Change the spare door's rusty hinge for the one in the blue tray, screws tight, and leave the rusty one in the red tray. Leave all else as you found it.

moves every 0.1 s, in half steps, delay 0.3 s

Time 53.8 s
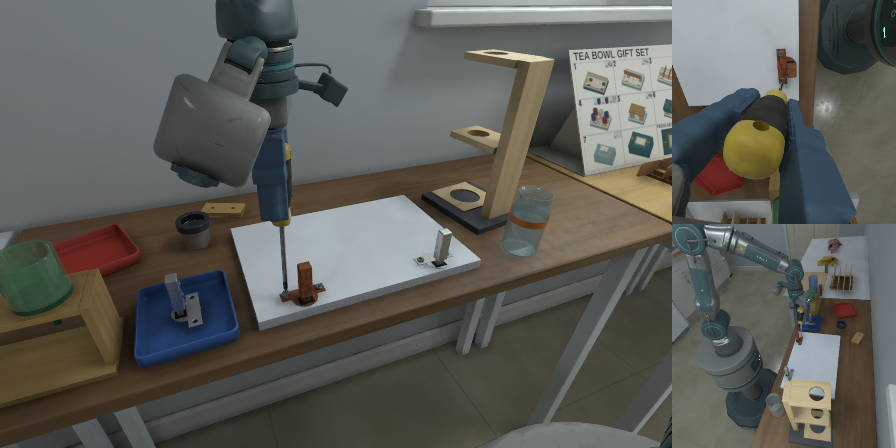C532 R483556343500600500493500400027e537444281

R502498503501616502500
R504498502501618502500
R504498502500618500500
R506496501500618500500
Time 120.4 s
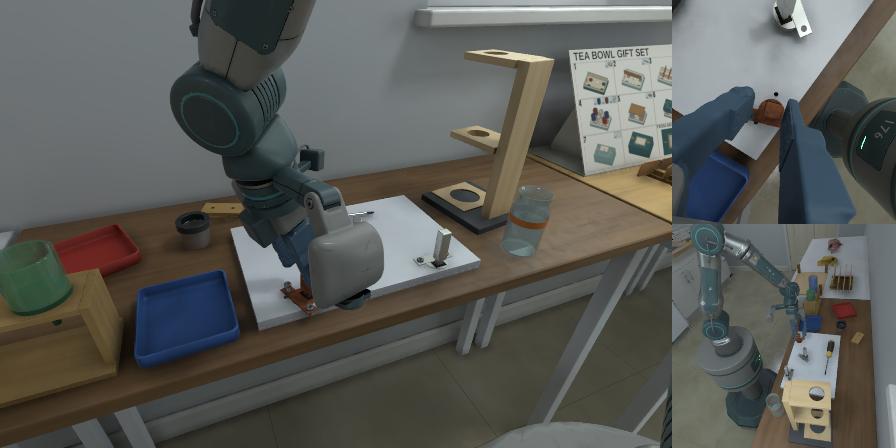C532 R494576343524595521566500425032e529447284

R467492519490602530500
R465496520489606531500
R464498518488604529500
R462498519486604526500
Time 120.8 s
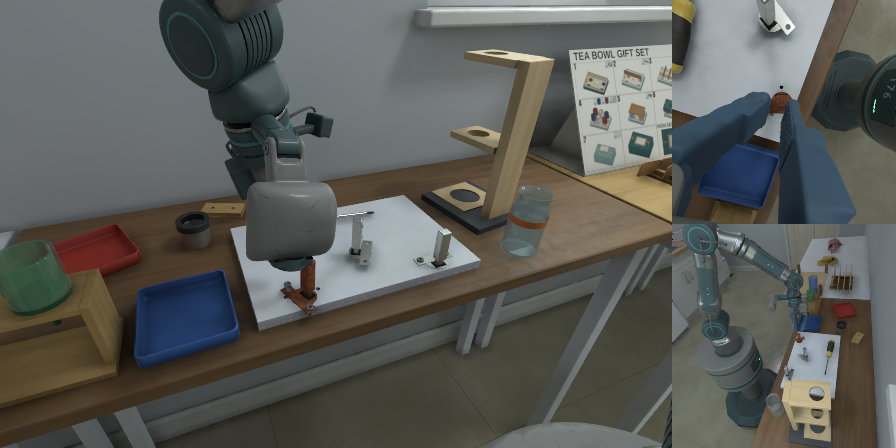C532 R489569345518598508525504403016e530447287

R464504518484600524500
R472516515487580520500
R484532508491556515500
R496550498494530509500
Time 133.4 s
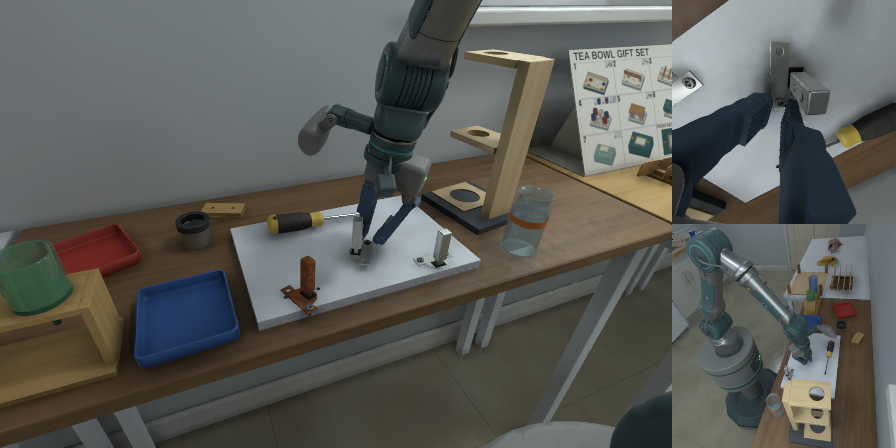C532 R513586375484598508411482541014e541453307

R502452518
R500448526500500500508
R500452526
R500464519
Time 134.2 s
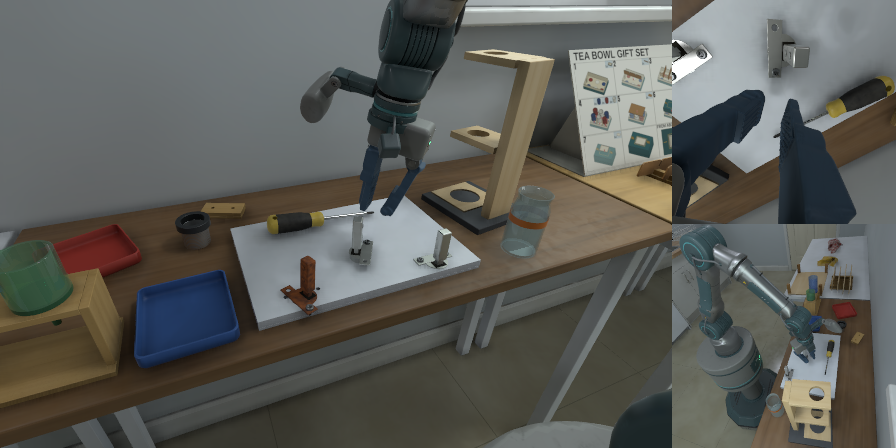C532 R514573381484598507411482541022e543451304

R496478493500502500503
R490458485497506502518
R474440462489514505500
R456440438480522506508
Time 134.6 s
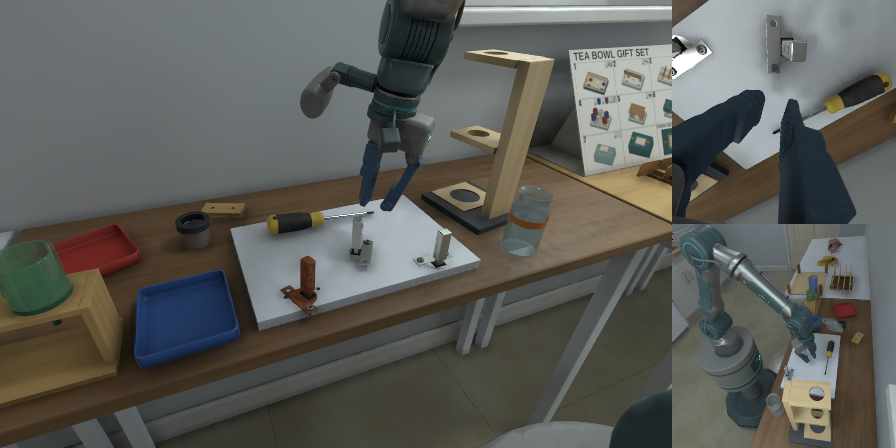C532 R514572381484598507411482542022e543450303

R436454410471530507500
R424478394464534506500
R428502397464534506500
R438518414467528504500
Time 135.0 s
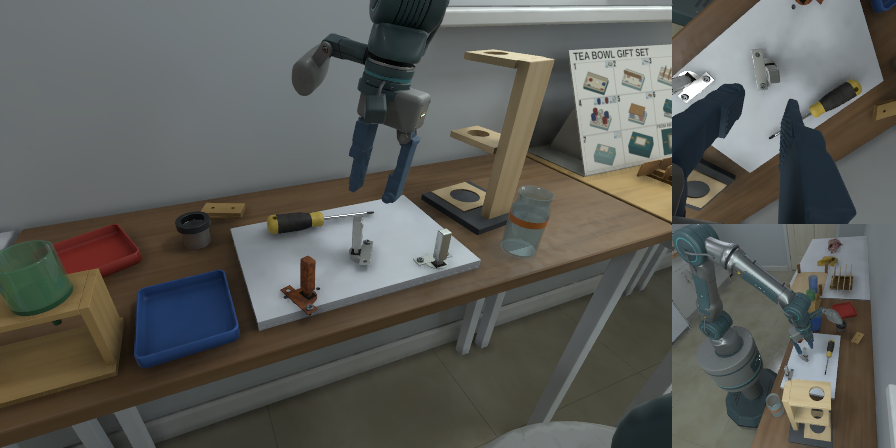C532 R506561370481598498418485556042e543447295

R457524435476520503500
R471520457482514502500
R485512476
hold
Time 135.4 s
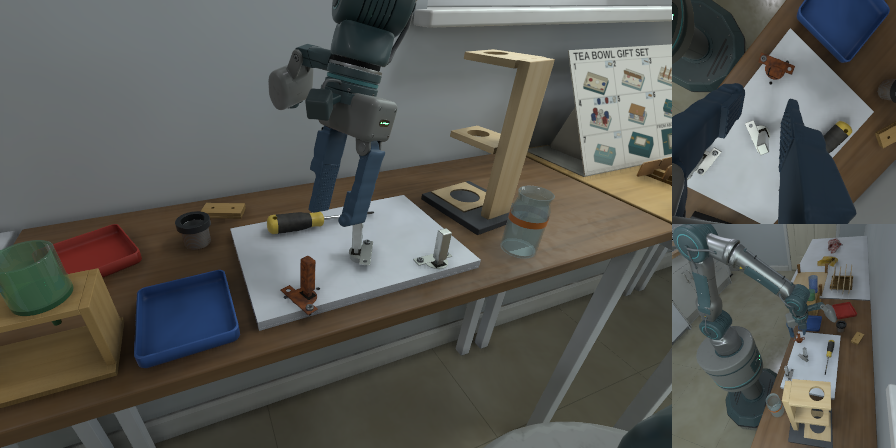C532 R494563353477596482431497573042e540447294

hold
hold
hold
R496514493500500500495
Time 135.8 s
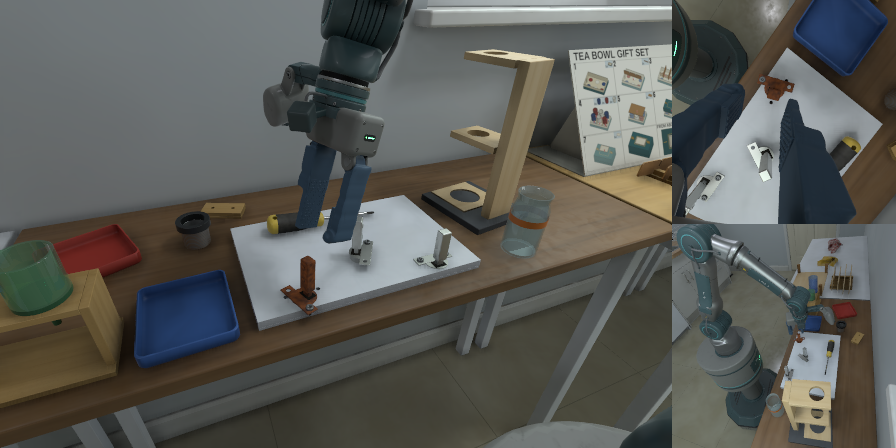C532 R492565351476595479434500575042e539448294

R490532488500500500493
R485550484
R485554484500498500496
R488554484
R490548485500500500490
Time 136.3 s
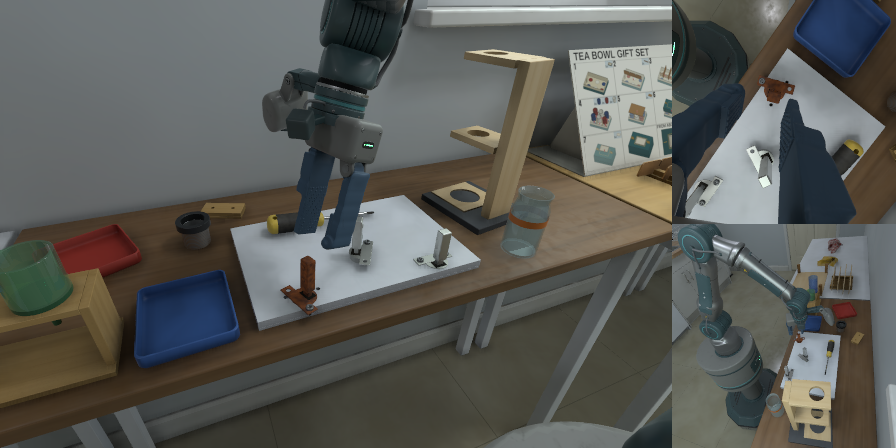C532 R490569349476595479434500575035e537449297

R495538484
R499524487
R502510492
hold
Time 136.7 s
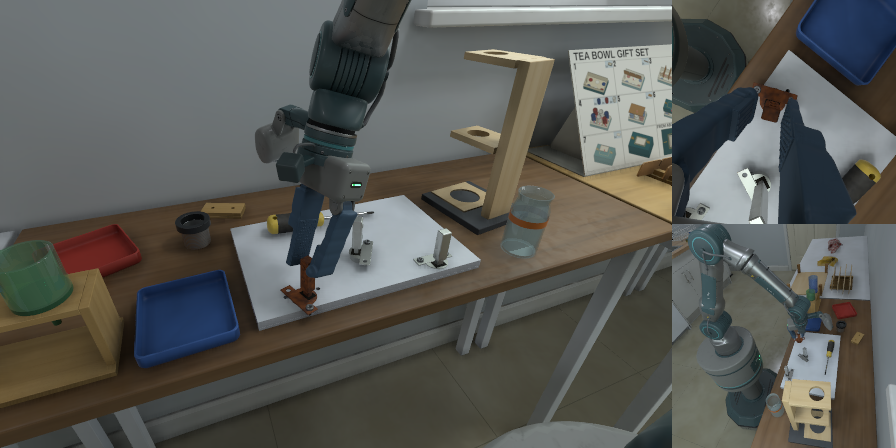C532 R488580346476595478433500574023e533451302

hold
R501498497500500500486
hold
hold
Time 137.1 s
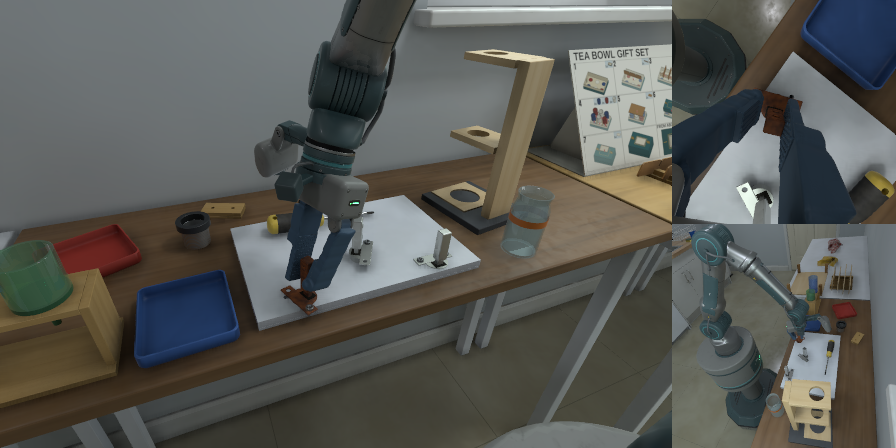C532 R488583345476595478433500575023e533452302

hold
hold
hold
hold
hold
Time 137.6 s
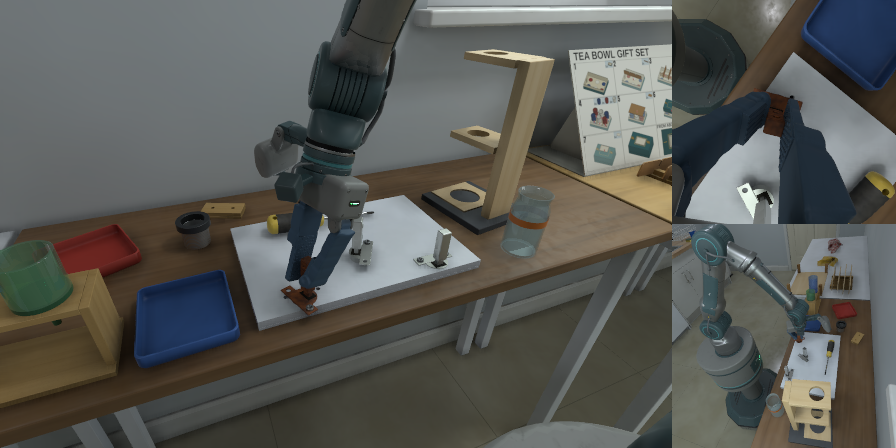C532 R488583345476595478433500575016e533452302

R502492499
R501486497
R501484497
R501486497
R500490500500504500500
R500496500500508500500
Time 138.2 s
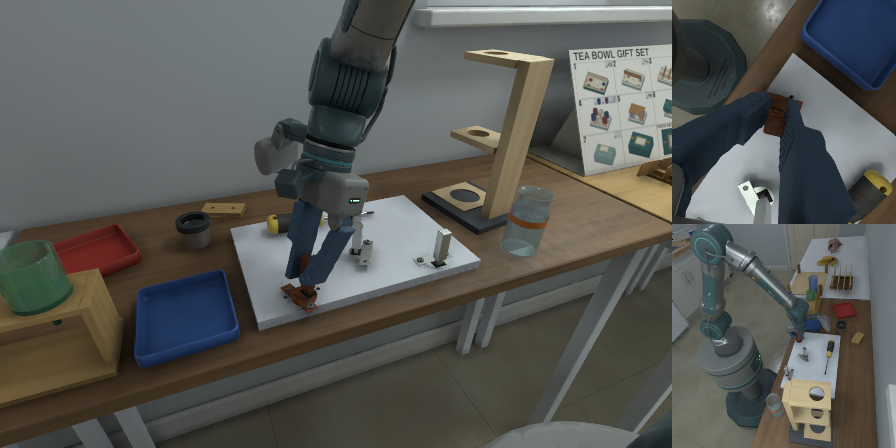C532 R488581345476595478433500575016e534451301

R502498499500516500500
R504498500500526500500
R504496500501534502500
R503498501501536502500
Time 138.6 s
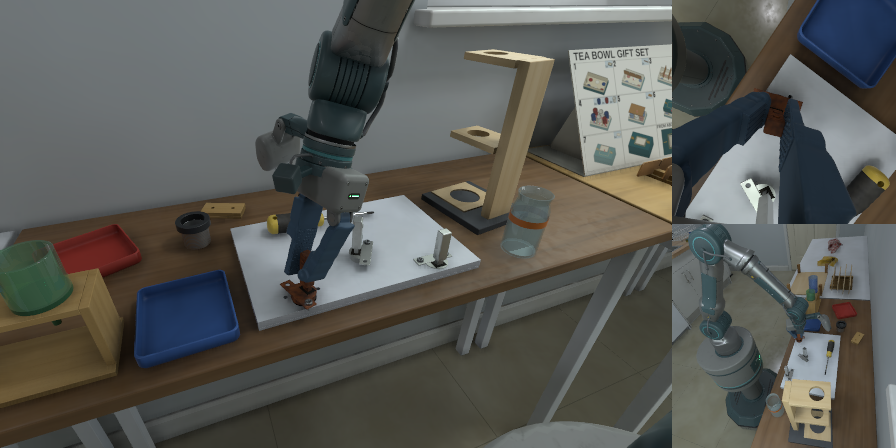C532 R488580345475595480438500578016e534450300

R503498501500536500500
R503498501499538498500
R502498499502538499500
R503498498502538499500
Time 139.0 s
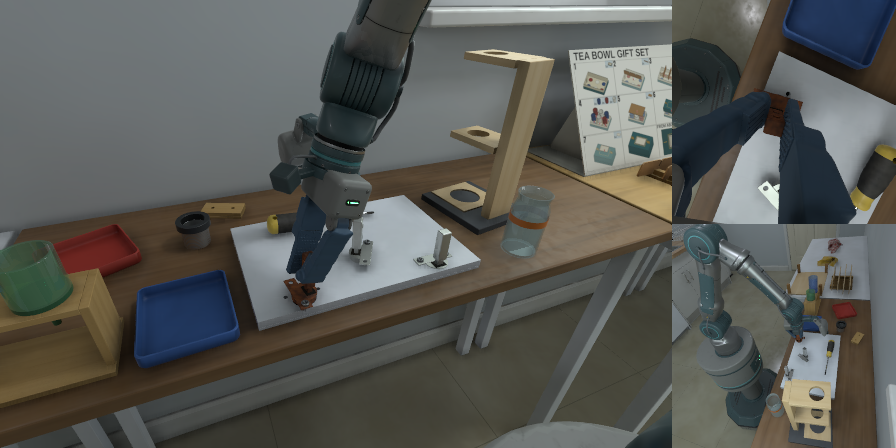C532 R489580345470594486458500591016e536449297

R503500498500538500500
R504500500500538500500
R504500500500538500500
R503500498500538500500
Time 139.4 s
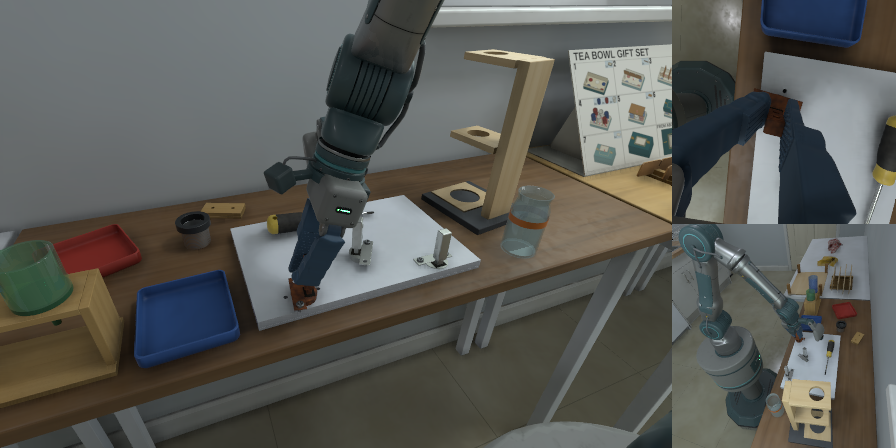C532 R489581346468595495484500599016e538448294

R503500498500538500500
R503498498500538500500
R503496498500538500500
R503498498500536500500
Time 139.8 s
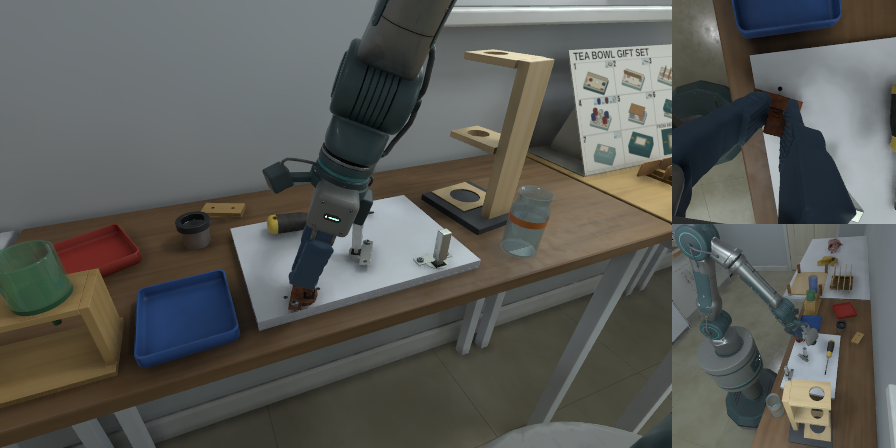C532 R490581346468595504511500599016e538446290

R501498497500524500500
hold
hold
hold
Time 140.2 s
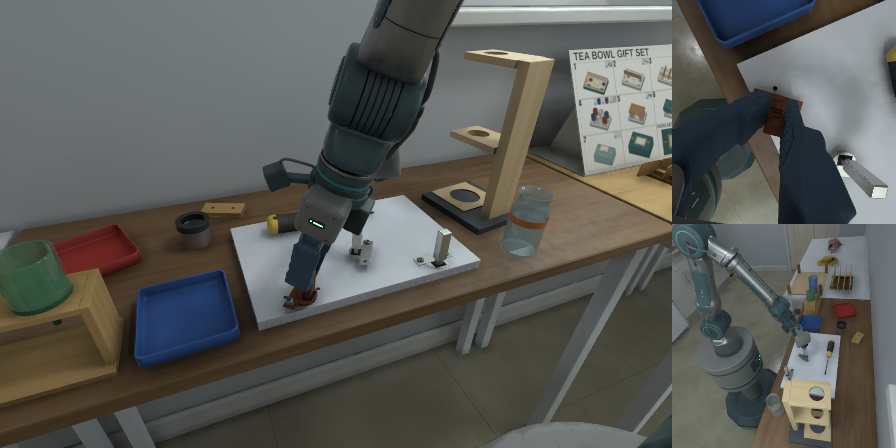C532 R490581346470595511534500594016e539446287

R502494499
R502492499
R502492499
hold
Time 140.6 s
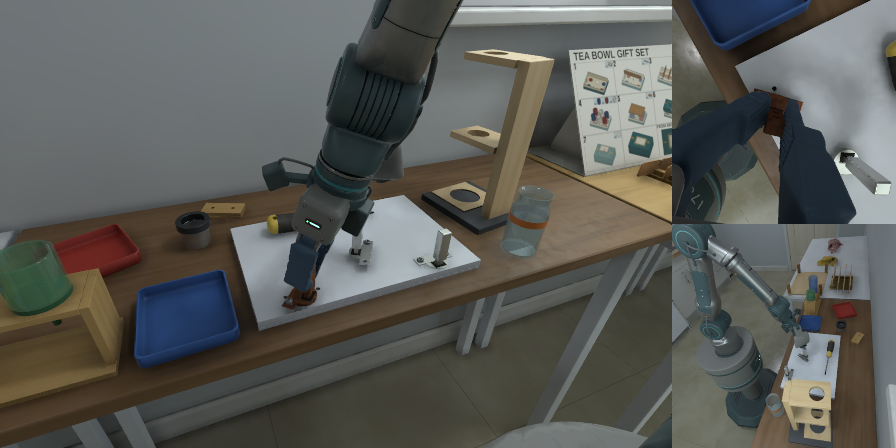C532 R490581346470595511534500594016e539446287

R501500497
R501502497
R501502497
R502502499
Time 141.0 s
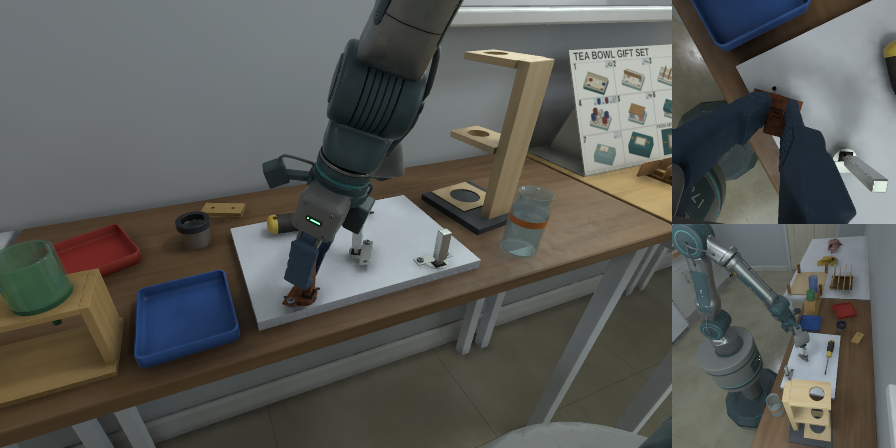C532 R490580346470595511534500594016e539445287

hold
hold
hold
hold
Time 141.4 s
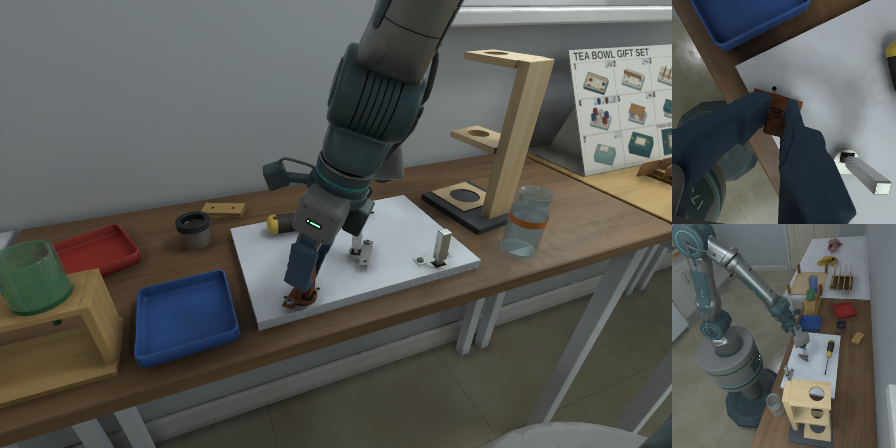C532 R490581346470595511535500594016e539446287

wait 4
R502500499
R502502499
R502504499
hold
R502502499
R501502497
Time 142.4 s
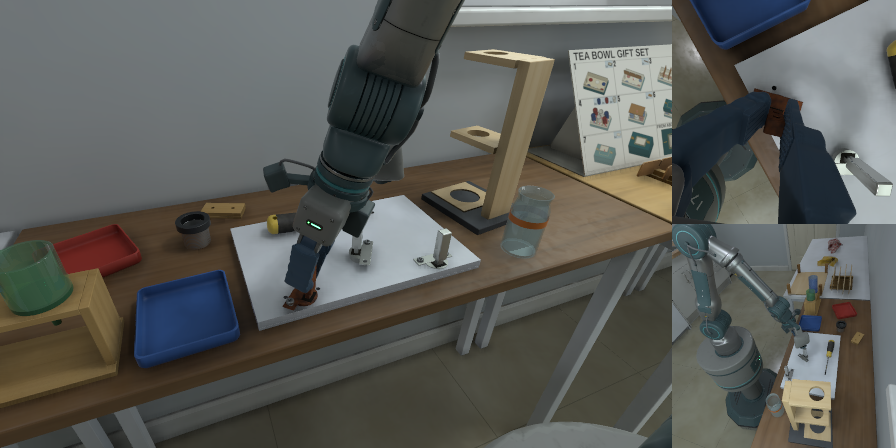C532 R490582346470595511534500594016e539446288

hold
hold
R502500499500500500510
hold
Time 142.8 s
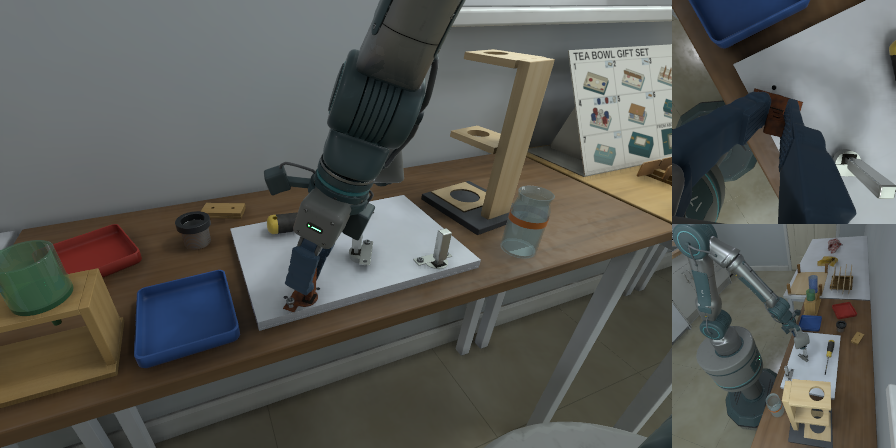C532 R490583346470595511534500594016e538446289

hold
hold
hold
hold
hold
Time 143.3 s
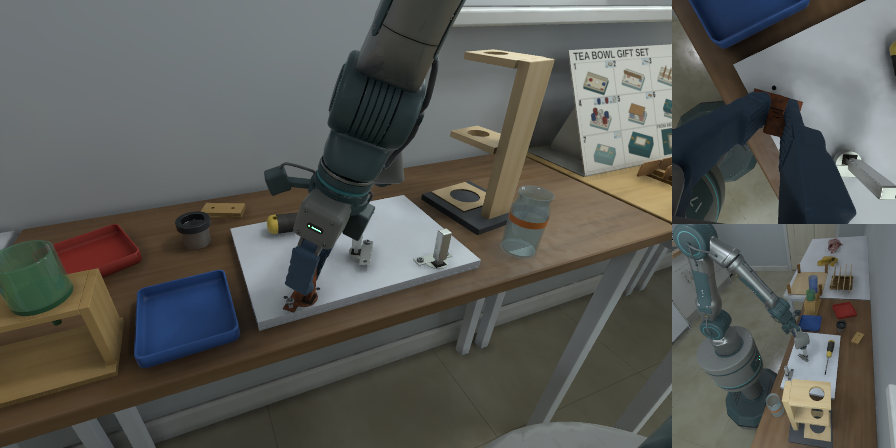C532 R490583346470595511534500594016e538446289

hold
hold
hold
R503486501500500500506
R507470503
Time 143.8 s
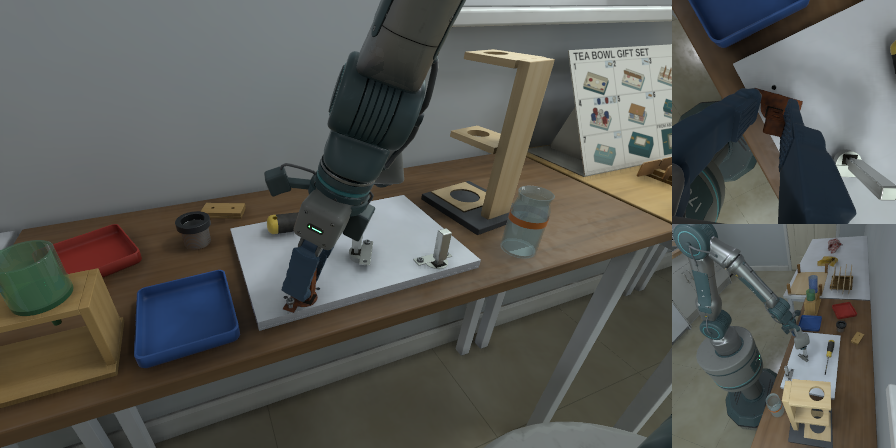C532 R490583346470595511534500594026e538446289

R509448504
R507436500503494501494
R501440497507470496500
R493456493511440491488
R487478491516414488500
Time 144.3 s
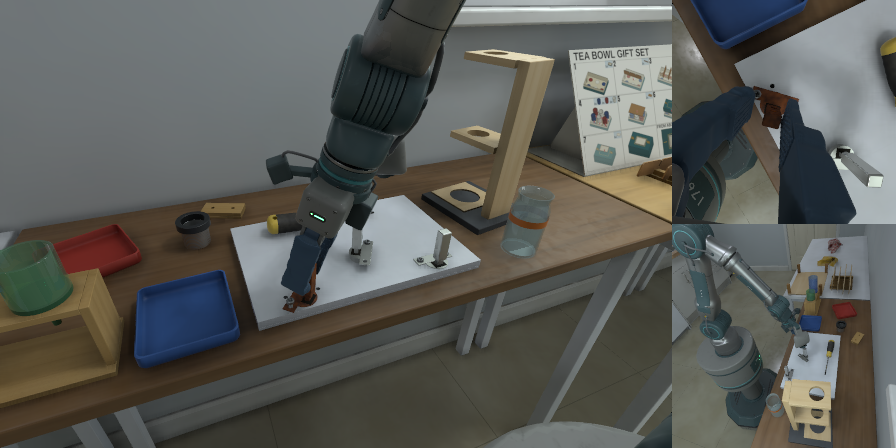C532 R491576346470595511534500594032e542444282

R482490490519398488497
R482496490520392490500
R481496488518392491500
R484496489516392492500
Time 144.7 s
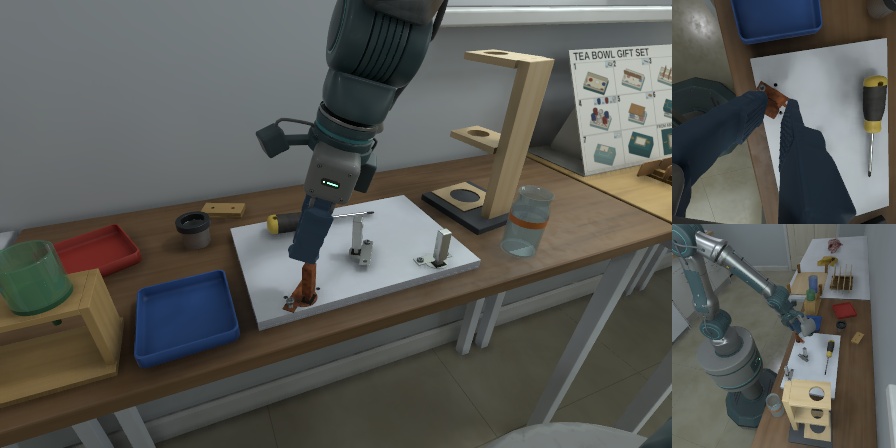C532 R490569345472596506490490599016e543444281

R484498489516390495500
R482498490514390496500
R482498490514392496500
R482498490513392499500
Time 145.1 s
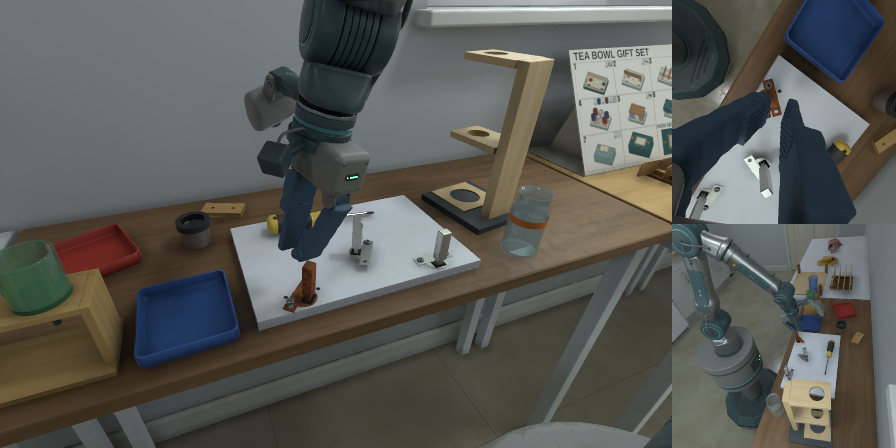C532 R486569344476597499431483570016e540444283

R482500490510390501500
R484500489508390502500
R482500490507390500500
R484500489507392503500
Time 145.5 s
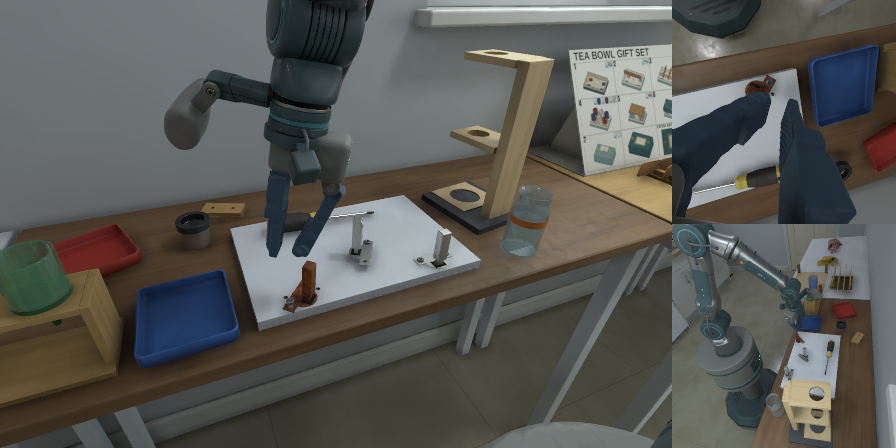C532 R482569342482598492402482491016e536446287

R485504491504396502500
R490518492502416503500
R496532493501440502500
R504550495499466503500
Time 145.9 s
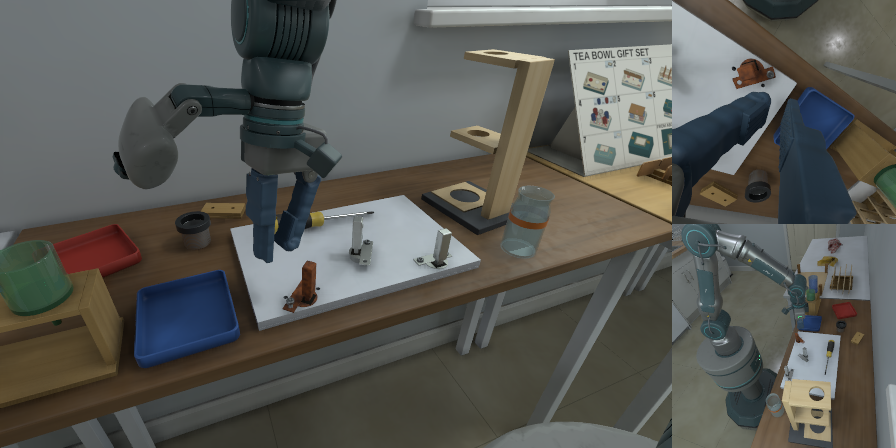C532 R479569340489599487429483431016e532447290

R508558495498486501500
R511556495500498500500
R510542496
R505522497
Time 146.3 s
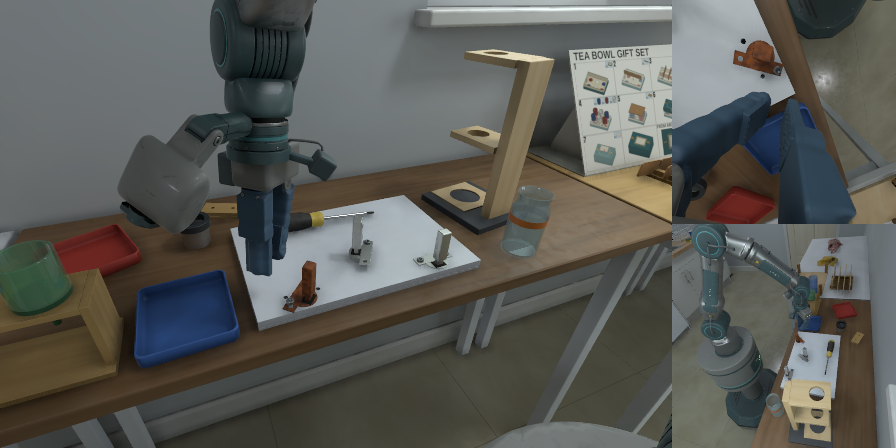C532 R478575339494599484468483407016e527450294

R503506498500500500500
hold
hold
hold
